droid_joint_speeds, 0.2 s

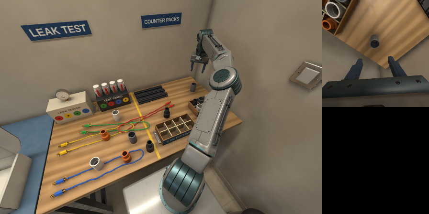R joints -117 -57 -114 48 -54 87 26, 582 -449 181, 13 -12 -98, 72 69 1, 64. Torso joints 444. Base. Head -26 46. Camera -4 115 607, 63 -30 -72, -43 -90 0

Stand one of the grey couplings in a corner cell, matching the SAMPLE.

[-0.02, 0.01, 0.01, -0.05, 0.00, 0.04, -0.02, 0.42, -0.113, 0.000, 0.000, 0.00, 0.00, 0.00]
